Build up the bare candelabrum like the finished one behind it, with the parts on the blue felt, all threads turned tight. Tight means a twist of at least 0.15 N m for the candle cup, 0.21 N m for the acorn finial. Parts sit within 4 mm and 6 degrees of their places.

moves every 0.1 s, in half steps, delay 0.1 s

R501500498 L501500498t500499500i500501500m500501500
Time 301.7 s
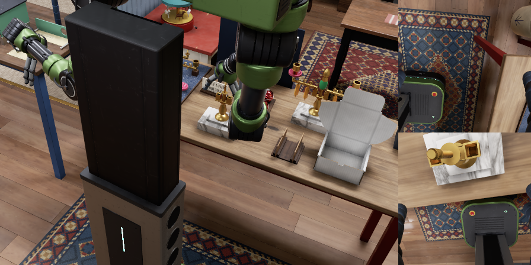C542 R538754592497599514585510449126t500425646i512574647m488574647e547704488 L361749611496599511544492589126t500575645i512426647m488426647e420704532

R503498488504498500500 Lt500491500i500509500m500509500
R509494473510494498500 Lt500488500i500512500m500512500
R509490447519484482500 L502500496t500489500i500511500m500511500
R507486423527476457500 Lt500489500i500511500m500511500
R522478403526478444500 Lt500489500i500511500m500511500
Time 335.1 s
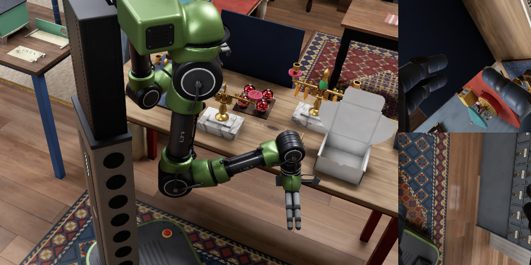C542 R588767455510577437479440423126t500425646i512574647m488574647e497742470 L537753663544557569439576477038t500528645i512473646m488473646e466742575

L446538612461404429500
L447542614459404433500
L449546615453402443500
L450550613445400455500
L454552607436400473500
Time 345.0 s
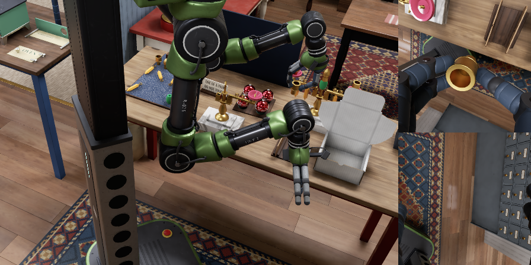C542 R588737455510577437479440423126t500425646i512574647m488574647e497712470 L601720568469595510591533473022t500520645i512481646m488481646e521692570

R497458501e500448500 L496458500i500508498m500509497e500448500
R496470500e500456500 L497470501e500456500
hold
L497496501
hold
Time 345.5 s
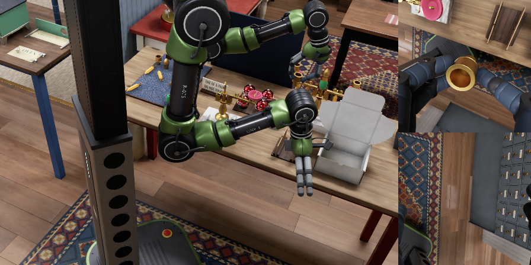C542 R588730455510577437479440423126t500425646i512574647m488574647e496704470 L600713568469595510591533473022t500520645i512481646m488481646e520685570

hold
hold
hold
B499501500
B495506500
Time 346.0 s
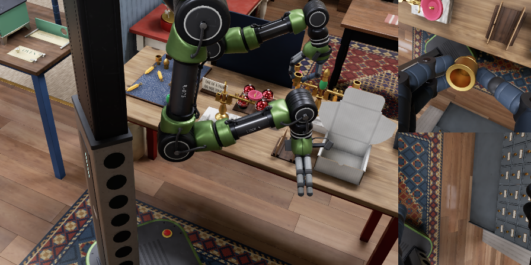C542 R588730455510577437479440423126t500425646i512574647m488574647e496704470 L601713568469595510591533473022t500520645i512481646m488481646e520685570

B486516500
B477527500
B469537500
B463543500
B460547500
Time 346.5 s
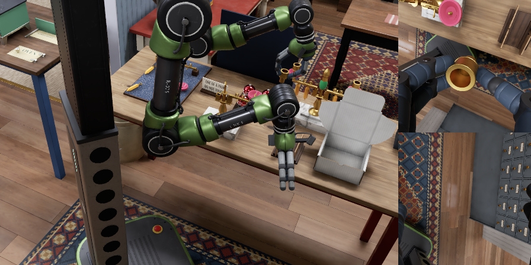C542 R570730463510577437479440423126t500425646i512574647m488574647e478704479 L583713576469595510591533473022t500520645i512481646m488481646e502686578

B460548501
B462545501
B466540500
B472533500
B480524500
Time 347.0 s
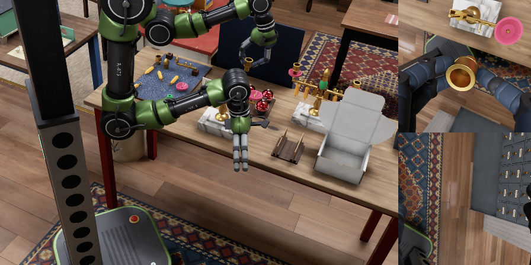C542 R542729476510577437479440423126t500425646i512574647m488574647e452704492 L555713590469595510591532473022t500520645i512481646m488481646e476685591

B489512500
hold
hold
R507506494
hold
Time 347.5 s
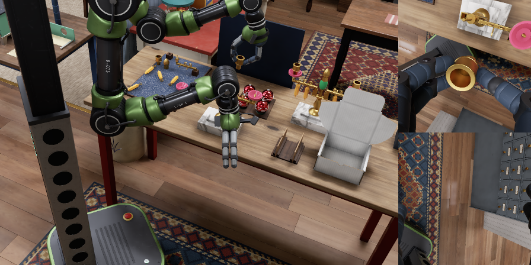C542 R540730477510577437480440423126t500425646i512574647m488574647e448704493 L553714590469594510591533473022t500520645i512481646m488481646e472685592

hold
hold
hold
hold
hold
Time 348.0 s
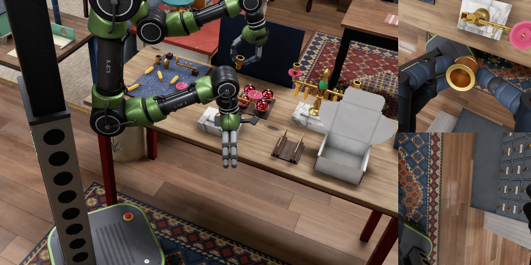C542 R539730478510577437479440423126t500425646i512574647m488574647e448704493 L551713591469595510591532473022t500520645i512481646m488481646e472685592

hold
hold
hold
L499508502500500485500
L506516501498502469500
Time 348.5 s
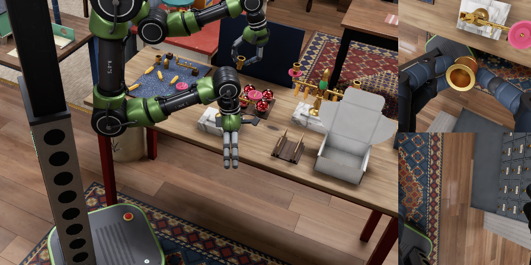C542 R539730477510577437479440423126t500425646i512574647m488574647e448704493 L552714591471595510591531473022t500520645i512481646m488481646e471686592

L511524500499502445500
L517528501499504432500
L537546500500504435500
L561564500499502452500
L572582498498500484500
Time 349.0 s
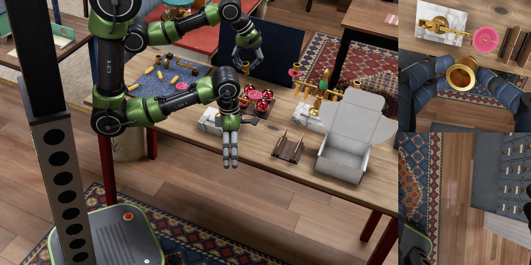C542 R539730477510577437479440423126t500425646i512574647m488574647e448704493 L560722591512599510595491471022t500520645i512481646m488481646e454696593

L568590499500498515500
L551576498501498544500
L529554497501498559500
L512530498501498559500
L501518498500498546500
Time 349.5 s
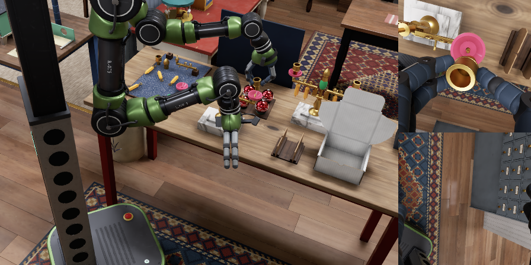C542 R540730478510577437479440423126t500425646i512574647m488574647e448704493 L570737590484598510594518472022t500520645i512481646m488481646e475682592

L497512501500498530500
L496510500501498518500
L497508503
hold
hold
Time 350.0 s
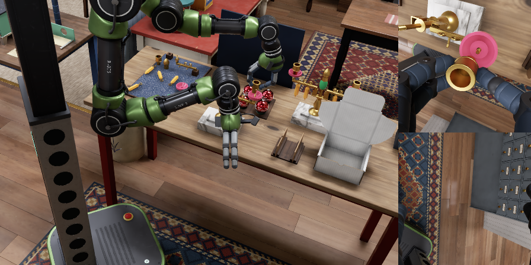C542 R539730477510577437479440423126t500425646i512574647m488574647e448704493 L570739590469595510591532474022t500520645i512481646m488481646e484673592

L497500501
hold
L497500501
L503504508498500495500
L509508515498500490500
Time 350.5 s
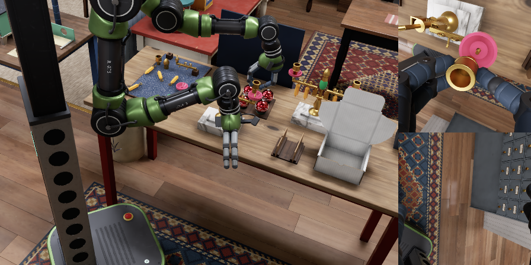C542 R539730477510577437479440423126t500425646i512574647m488574647e448704493 L570739590470595510591531473022t500520645i512481646m488481646e484673592

L506514516498500490500
L502518510
L498520504
L496520500
L497518501
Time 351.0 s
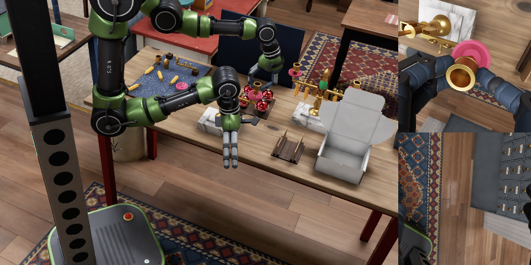C542 R539730478510577437479440423126t500425646i512574647m488574647e448704493 L571743592474596509592527473022t500520645i512481646m488481646e483674593

L496516500
L497510501
hold
L497502501
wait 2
L496502498498550499500
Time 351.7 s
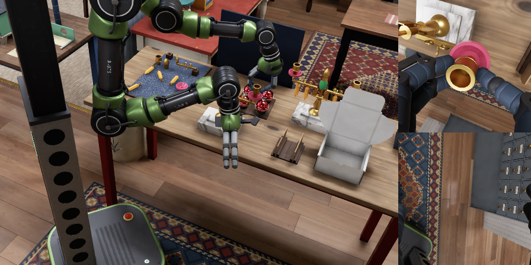C542 R539730477510577437479440423126t500425646i512574647m488574647e448704493 L571745592474596509592527473022t500520645i512481646m488481646e484674593

L493502495498600499500
L493502495497636501500
L491502496497644501500
L492502499497646501500
L492502499496646500500
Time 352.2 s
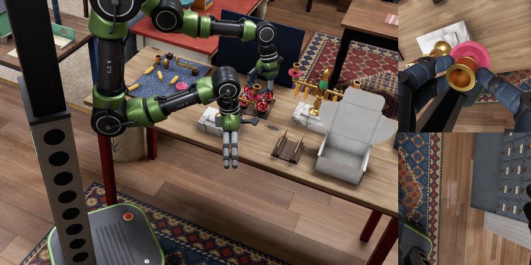C542 R539730477510577437479440423126t500425646i512574647m488574647e448704493 L571745592487596524546527415022t500520645i512481646m488482646e484674594

L491502501496648500500
L490502502496648500500
L490502502497646501500
L492502503497646501500
L493502506499646502500
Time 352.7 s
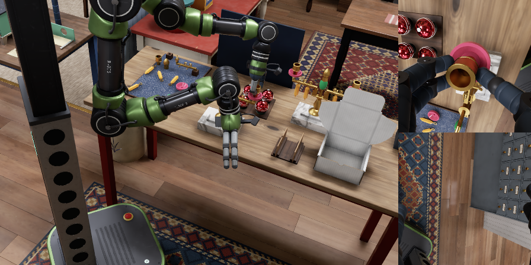C542 R539730477510577437479440423126t500425646i512574647m488574647e448704493 L570745592515597521444525421022t500520645i512480646m488482646e487671594

L495502507498646504500
L495502507499646502500
L498500506499646502500
L498502506497648501500
L499502506499648502500
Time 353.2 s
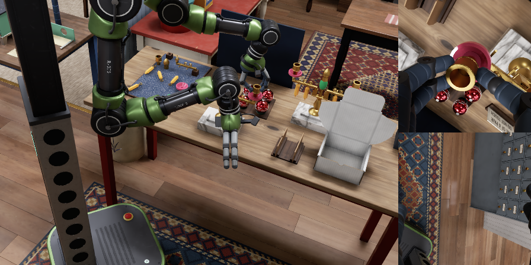C542 R539730477510577437479440423126t500425646i512574647m488574647e448704493 L570745593524597495404524514022t500520645i512480646m488482646e489667593

L500502504499648502500
L503500503499646502500
L503502503497646501500
L504502502497646501500
L504502502498648499500
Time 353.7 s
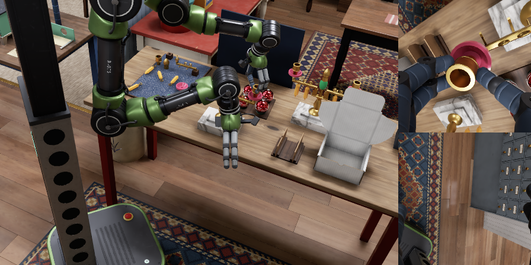C542 R539730477510577437479440423126t500425646i512574647m488574647e448704493 L570745593504597475470525592022t500520645i512480646m488482646e489668593

L503502499498648499500
L503502499498646499500
L502502496498646499500
L502502496498646499500
L500502496498638499500
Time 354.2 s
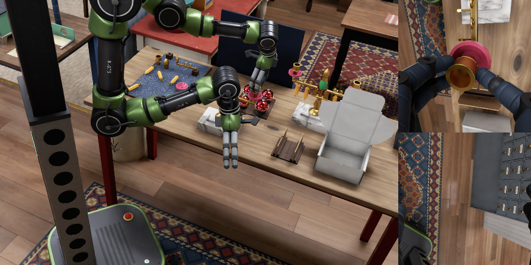C542 R539730477510577437479440423126t500425646i512574647m488574647e448704493 L571745593478596484569527567022t500520645i512481646m488482646e485672592

L501502498499598497500
hold
hold
Lt500491497i500509497m500508498
L497500501500500500500
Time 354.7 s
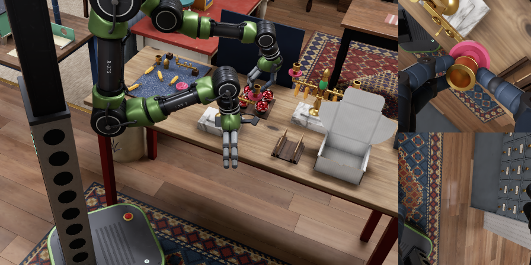C542 R539730477510577437479440423126t500425646i512574647m488574647e448704493 L571745592474596497594526522022t500520645i512481646m488482646e484674593

hold
Lt500493498i500507498m500506498
L497502501t500498499i500502499m500502499
L497502501499492502500t500501500i500499500m500499500
L496502505496452505500t500502500i500498500m500498500
L494502508492404508500t500503500i500497500m500497500
L492504509496368505500t500504500i500496500m500496500
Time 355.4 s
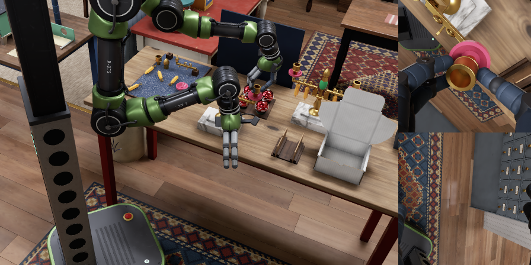C542 R539730477510577437479440423126t500425646i512574647m488574647e448704493 L571745593473596491589529536026t500522645i512479646m488480646e486672593

L492502508499356502500t500507500i500494500m500493500
L491502505503352499500
L492500503503352499500t500503500
L490500502503352499500
L491500501503352499500
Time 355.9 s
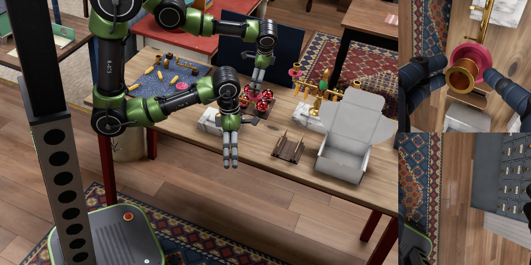C542 R539730477510577437479440423126t500425646i512574647m488574647e448704493 L570745593495595470510530595039t500529645i512473646m488473646e486671594

L492500499503352499500
L493500497502352501500
L493500497502354501500
L493502497502354501500
L493502495502354501500
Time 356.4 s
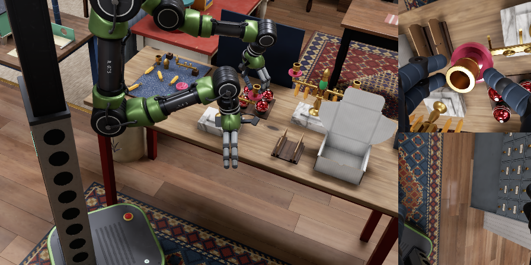C542 R539730477510577437479440423126t500425646i512574647m488574647e448704493 L570745593524596484419529551040t500529645i512473646m488472646e485672593

L494502493502352501500
L496500494502352501500
L500500496503352499500
L502500496503354499500
L502500496503354499500
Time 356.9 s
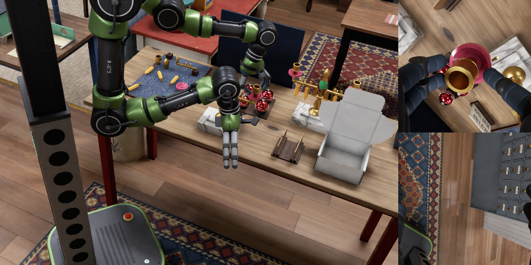C542 R539730477510577437479440423126t500425646i512574647m488574647e448704493 L570745592524596517418530450040t500529645i512473646m488472646e486672593

L501500498501352498500
L503500499501352498500
L504500502501352498500
L504500502501352498500
L503502503501352498500
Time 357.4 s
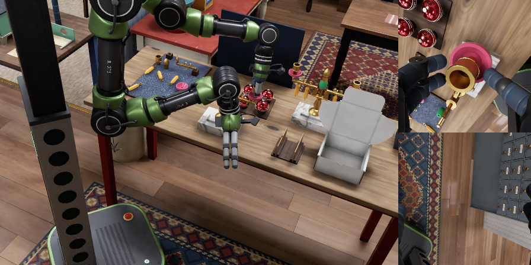C542 R539730477510577437479440423126t500425646i512574647m488574647e448704493 L571745592495595531509532405040t500529645i512473646m488472646e487670593

L503502503501354498500t500498500i500501500m500502500
L502500505502354496500i500502500
L502500505502362496500m500503500
L501500503501402498500t500491500i500510500m500510500
L499502502501450498500t500499500i500501500m500501500
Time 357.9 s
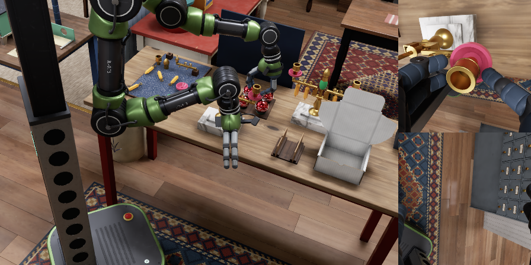C542 R539730477510577437479440423126t500425646i512574647m488574647e448704493 L571745592470595512588532464035t500527645i512474646m488475646e487670593

Lt500494499i500504499m500504499
L496502498500506500500t500496500i500504500m500505500
L495500496499550502500t500497501i500503501m500504501
L493500495499598502500t500502501i500503501m500499500
L492500494497632501500t500497499i500501499m500502499
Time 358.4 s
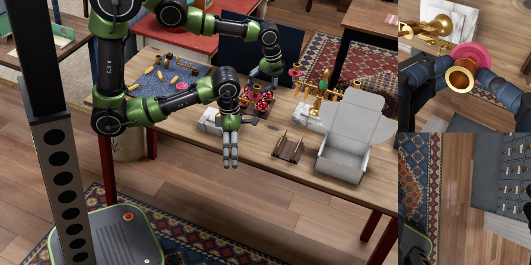C542 R539730477510577437479440423126t500425646i512574647m488574647e448704493 L571745592470595513586532462025t500522646i512480647m488480647e488669593

L491502496497644501500t500492497i500504498m500505498
L491502496496646500500t500487495i500506497m500508497
L490502498496648500500
L488502502496648500500t500489497i500507498m500509498
L490500504497648501500
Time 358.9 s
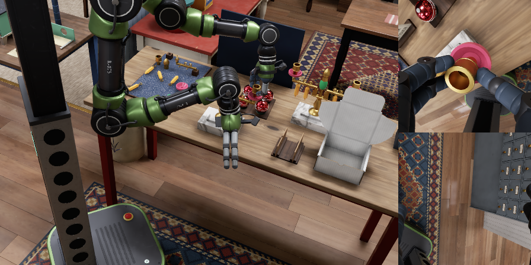C542 R539730477510577437479440423126t500425646i512574647m488574647e448704493 L570745592496595531506531405023t500520644i512480646m488480646e486671593

L490500504497646501500
L491502505497646501500i500508498m500509497
L491502505497646501500
L492500508499648502500
L494500508499648502500
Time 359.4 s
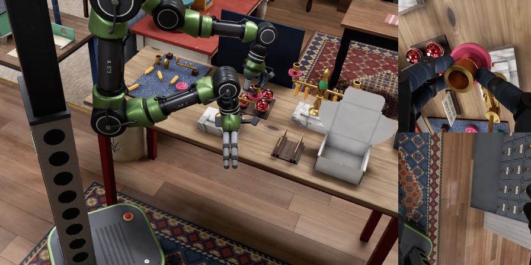C542 R539730477510577437479440423126t500425646i512574647m488574647e448704493 L570746592525595516417530452022t500520645i512480646m488480647e485673593

L497500507499648502500
L499502506499646502500
L499502506499646502500
L502500505497648501500
L502500505497648501500
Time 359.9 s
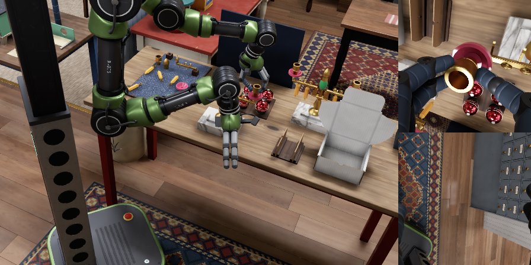C542 R539730477510577437479440423126t500425646i512574647m488574647e448704493 L570746593524596484420529553022t500520645i512481646m488480647e486672594

L503500503497648501500
L504500502500648500500
L504500500500648500500
L505500498498648499500
L505500498498646499500
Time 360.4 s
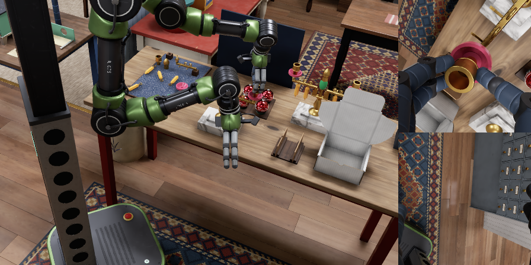C542 R539730478510577437479440423126t500425646i512574647m488574647e448704493 L571746593494595471512530595022t500520645i512481646m488481646e487670594

L503502497498646499500
L502502494498646499500
L502502494498640499500
L502500496498598499500
Lt500492497i500506498m500507498
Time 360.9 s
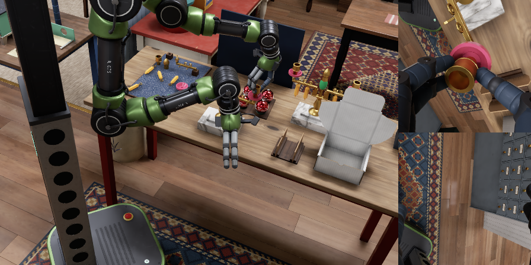C542 R539730477510577437479440423126t500425646i512574647m488574647e448704493 L571746593470595490589532533022t500520645i512481646m488481646e488669593

L497500501t500494498i500505498m500506498
hold
L497500501500500500500
Lm500506498
hold
Lt500495499i500504499m500504499
Lt500498500i500501500m500502500
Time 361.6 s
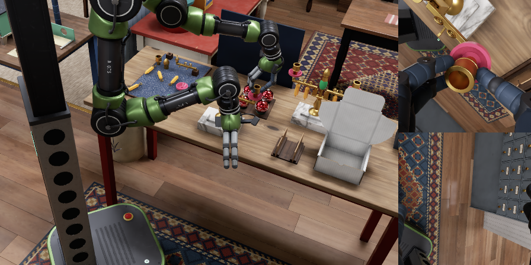C542 R539730477510577437479440423126t500425646i512574647m488574647e448704493 L571746593469595494592532522023t500521645i512480646m488480647e488669593

L497500501500494500500t500501500i500499500m500499500
L495500502500452500500t500502500i500498500m500498500
L493500506501404498500t500503500i500497500m500497500
L491500507503368499500t500504500i500496500m500496500
L491500507503356499500t500506500i500495500m500494500
L491500505503352499500i500496500
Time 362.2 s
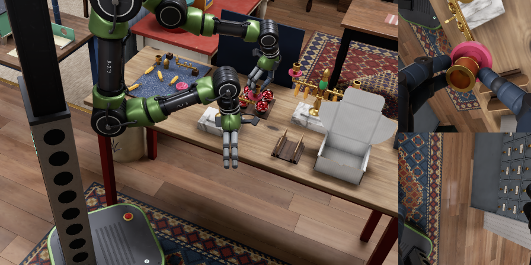C542 R539730477510577437479440423126t500425646i512574647m488574647e448704493 L571746593477595479566531568032t500525645i512476646m488476647e487671594

L492500503503352499500i500497500
L490500502503352499500
L491500501503354499500
L492500499503354499500
L493502497502354501500
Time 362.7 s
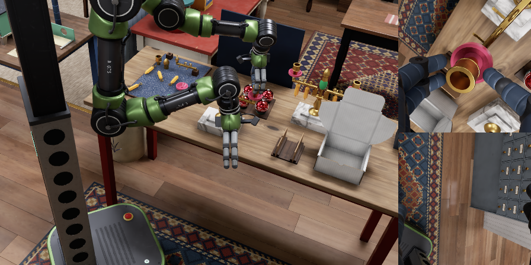C542 R539730477510577437479440423126t500425646i512574647m488574647e448704493 L570745593509595472468530590040t500529645i512473646m488472647e485672594

L493502497502352501500
L493502497502352501500
L493500495502354501500
L495500496502354501500
L498500495502354501500
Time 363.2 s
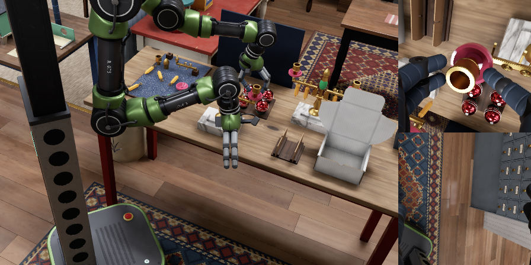C542 R539730477510577437479440423126t500425646i512574647m488574647e448704493 L570745592529596497405529511040t500529645i512473646m488472647e485672593

L498500495502352501500
L500502496503352499500
L502500496503352499500
L503500497501352498500
L503500499501352498500
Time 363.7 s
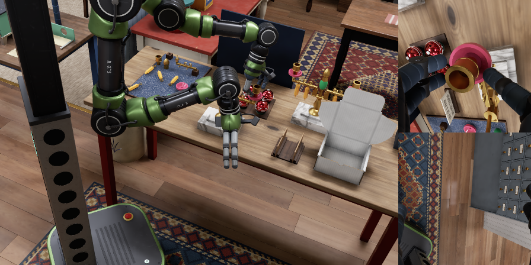C542 R539730477510577437479440423126t500425646i512574647m488574647e448704493 L570745592515595527448530420040t500529645i512473646m488472647e486671593

L502502501501352498500
L504502502501354498500
L504500502501354498500
L503500503501354498500m500501500
L502500505503352499500t500497499i500502499m500504499
